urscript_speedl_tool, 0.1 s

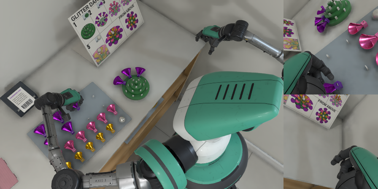R 362 905 714, 1 100 0, -59 1 81, 52, tips 15 1 125, 15 92 126, 6 43 74, -10 40 66, -22 39 59. L -228 1089 462, 0 100 -1, -69 -1 -73, 12, tips 15 -28 124, 15 -66 125, 6 -43 74, -10 -40 66, -21 -39 59. Camera 1938, 7 89 44, 100 -8 0

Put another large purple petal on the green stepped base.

speedl(in_tool([0.000, 0.000, 0.000, 0.00, 0.00, 0.00]), a=5) # right
rq_move(118) # right
set_thumb([0.000, 0.000, 0.000]) # right
set_index([0.000, 0.000, 0.000]) # right
set_middle([0.000, 0.000, 0.000]) # right
set_ring([0.000, 0.000, 0.000]) # right
set_little([0.000, 0.000, 0.000]) # right
speedl(in_tool([-0.005, -0.015, 0.073, 0.00, 0.00, 0.00]), a=5) # left
rq_move(223) # left
set_thumb([0.000, 0.000, 0.000]) # left
set_index([0.000, 0.000, 0.000]) # left
set_middle([0.000, 0.000, 0.000]) # left
set_ring([0.000, 0.000, 0.000]) # left
set_little([0.000, 0.000, 0.000]) # left
